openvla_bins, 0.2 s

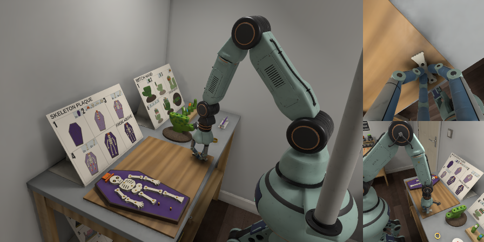R 87 166 1145, -10 88 47, 98 16 -8, 6, tips 0 -7 146, 16 10 147, -6 3 146. Base. Camera 695, 11 -88 -47

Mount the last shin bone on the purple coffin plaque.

128 127 127 128 128 128 0 128 128 128 128 128 128 128 128 128 128 128 128
